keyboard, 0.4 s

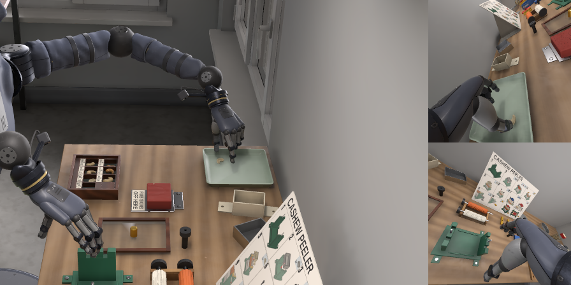R -233 906 1131, 0 100 0, 97 0 -23, 96, tips 15 -12 123, 21 106 124, 4 106 125, -13 107 122, -28 104 102. L 95 1069 1758, 7 99 -12, -50 14 86, 50, tips 15 -2 125, 15 -91 125, 6 -43 74, -10 -40 66, -21 -39 59. Base. Camera 1121, 3 51 86, 100 -6 0

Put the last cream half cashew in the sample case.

L> a5 f6 w28 i5 q13 j4 x22 thumb 1 -15 -18 index 2 17 -17
